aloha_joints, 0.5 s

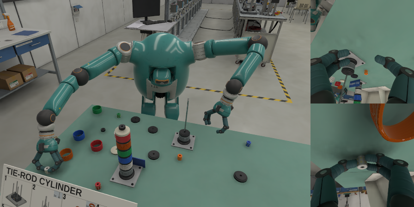R joints 83 62 -63 37 -84 50 85, 723 -506 9, 50 2 -87, 8 99 6, 15, tips 0 -18 129, 12 13 130, -12 15 130. L joints 127 84 -119 110 -67 45 67, 502 252 78, 13 -30 -94, 86 50 -5, 55, tips 0 37 134, 12 -36 135, -12 -35 135. Torso joints 408. Base. Camera 1316 -42 746, -84 0 -54, 0 100 1
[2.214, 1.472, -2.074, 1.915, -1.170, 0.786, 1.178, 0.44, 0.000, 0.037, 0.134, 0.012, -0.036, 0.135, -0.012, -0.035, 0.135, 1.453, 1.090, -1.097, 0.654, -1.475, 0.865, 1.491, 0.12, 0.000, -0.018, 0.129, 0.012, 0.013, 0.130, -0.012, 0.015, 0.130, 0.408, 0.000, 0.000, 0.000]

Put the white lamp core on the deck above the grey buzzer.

[1.970, 1.615, -1.966, 1.526, -0.758, 0.910, 0.475, 0.44, 0.000, 0.037, 0.134, 0.012, -0.035, 0.135, -0.012, -0.035, 0.135, 1.497, 1.247, -1.109, 0.990, -1.511, 0.949, 1.602, 0.00, 0.000, -0.012, 0.126, 0.012, 0.008, 0.129, -0.012, 0.010, 0.128, 0.408, 0.000, 0.000, 0.000]
